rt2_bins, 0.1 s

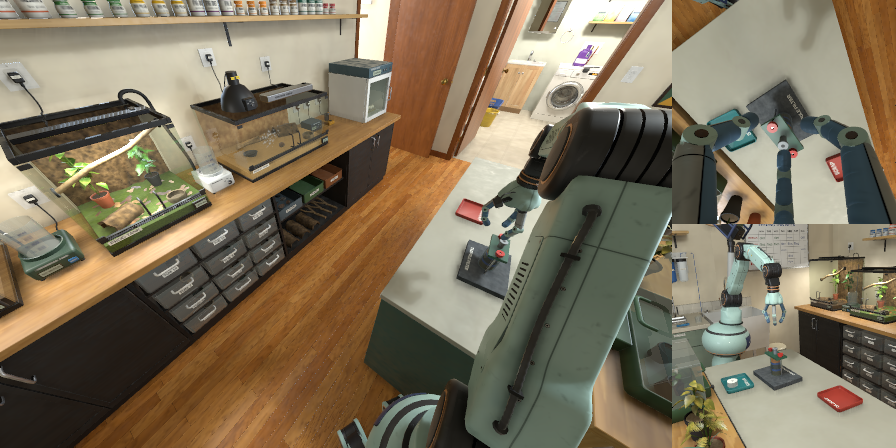R 290 -468 271, -1 2 -100, 86 -50 -1, 51, tips 0 -41 147, 26 15 147, -26 15 147. Base. Camera 47 176 739, 66 -29 -69, -41 -91 0

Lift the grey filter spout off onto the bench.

0 129 119 122 129 128 94 183 128 131 128 127 127 128 129 127 128 128 128 128
